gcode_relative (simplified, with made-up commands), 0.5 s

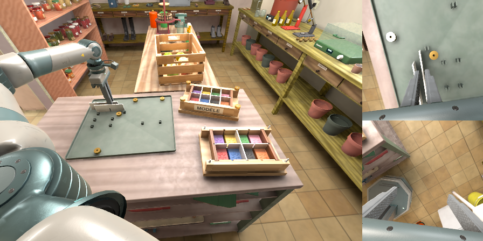R 432 -378 1032, 0 0 -100, 0 -100 0, 128. L 458 723 915, 0 0 -100, -79 -62 0, 13. Base. Head 34 45. Camera 121 47 1426, 59 40 -71, 56 -83 0

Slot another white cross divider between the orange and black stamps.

T2 G91 G1 X2.1 Y-4.3 Z-29.4
